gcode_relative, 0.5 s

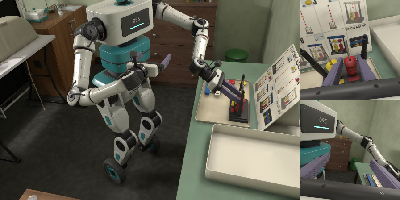R 346 -99 1110, -34 94 -7, 94 35 3, 128. L 697 102 903, 79 27 -55, 32 -95 0, 44. Base. Camera 1070 -919 1645, -56 59 -58, 75 65 -6

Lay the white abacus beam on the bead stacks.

T2 G91 G1 X-53.9 Y9.9 Z2.4 A-0.1 B-0.1 C-9.0 S44.3
